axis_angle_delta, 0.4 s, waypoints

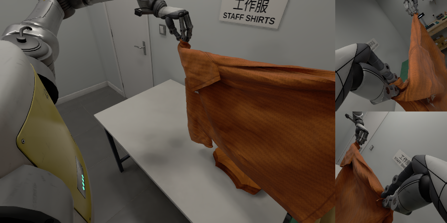R 599 -273 674, 20 43 -88, 36 80 47, 0, tips 17 42 135, 26 54 136, 2 52 134, -12 50 131. L 600 298 603, 20 -42 -88, -38 80 -47, 0, tips 17 -43 134, 26 -55 136, 7 -53 137, -11 -51 131. Base. Camera 193 -257 792, 39 67 -63, 86 -51 -2

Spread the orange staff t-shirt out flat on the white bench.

right position: -0.1 0.0 0.1; thumb: 0.6 4.2 -2.3; index: -0.8 -2.4 -1.2; middle: 0.3 -1.0 -0.5; ring: 0.0 0.1 0.1
left position: -0.1 0.1 0.1; rotation: 0.66 -0.47 -0.58 0.1; gripper: 0.0; thumb: 0.5 -4.0 -2.1; index: -0.8 2.6 -1.3; middle: -0.2 1.4 -0.8; ring: 0.0 -0.1 0.0
base: 0.0 0.0 0.0
